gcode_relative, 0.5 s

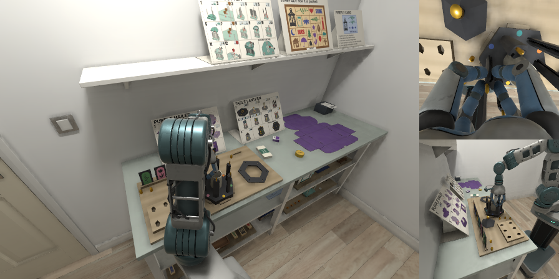R 454 -225 149, 0 0 -100, -79 -61 0, 20, tips 0 -17 157, 20 0 157, 0 22 157, -19 0 157. Base. Camera 8 107 752, 63 -52 -58, -64 -77 0

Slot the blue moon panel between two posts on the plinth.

G91 G1 X9.3 Y-3.5 Z54.1 A0.4 B-0.3 C14.8 S28.1
M100 (thumb) 0.0 -2.9 0.0
M100 (index) 1.9 0.0 0.0
M100 (middle) 0.0 -0.3 0.0
M100 (ring) -2.0 0.0 0.1
